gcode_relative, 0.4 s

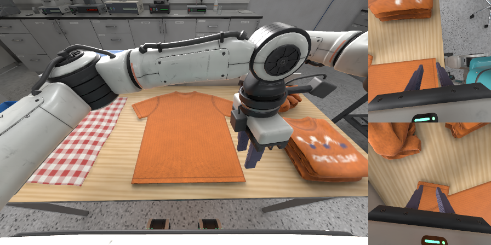R 612 -258 44, 0 0 -100, -87 49 0, 43. L 303 -171 106, -11 -20 -98, -99 -5 12, 43. Base. Head 0 49. Camera 148 0 421, 66 0 -75, 0 -100 0

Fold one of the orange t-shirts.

T2 G91 G1 X-2.7 Y-11.0 Z-9.7 A3.1 B-5.6 C-2.4 S43.1
